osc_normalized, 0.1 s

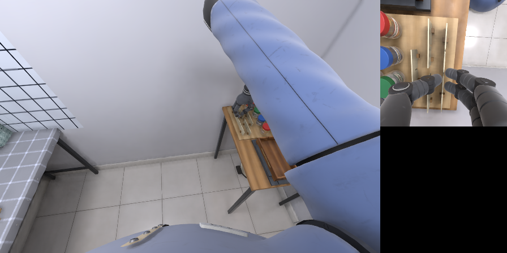R 841 -350 98, 0 0 -100, -11 99 0, 4, tips 0 -15 175, 15 12 176, -15 12 176. Base. Camera 134 -5 879, 61 -1 -79, -2 -100 0

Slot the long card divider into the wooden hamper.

[0.006, 0.000, -0.042, 0.000, 0.000, 0.000, 0.83, 0.000, 0.000, 0.000, 0.000, 0.000, 0.000, 0.000, 0.000, 0.000, 0.000, 0.000, 0.000]
